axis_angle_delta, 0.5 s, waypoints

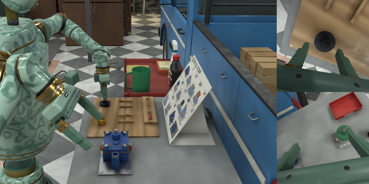R 352 -430 345, 68 -2 -73, -15 -98 -12, 110. L 321 416 59, 1 1 -100, 22 -98 -1, 60. Base. Camera 438 -1152 763, 3 91 -40, 100 -3 1

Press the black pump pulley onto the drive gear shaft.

right position: 0.0 0.0 0.0
left position: 0.1 -0.2 -0.7; rotation: 0.03 -0.24 0.97 0.4; gripper: 4.6
base: 0.0 0.0 0.0
